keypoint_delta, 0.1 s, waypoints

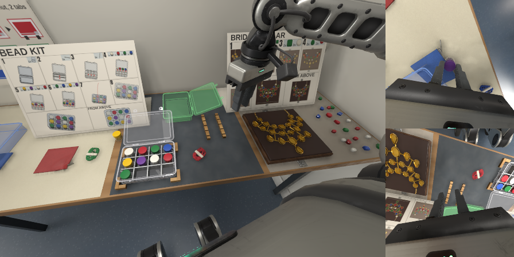R 135 256 318, 0 100 0, -82 0 -57, 26. L -652 393 160, 0 100 0, -60 0 -80, 26. Base. Head -23 49. Camera 430, 0 75 66, 100 0 0

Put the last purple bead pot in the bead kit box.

R500500500 L500500500503500504497500496 B500500500 E500499
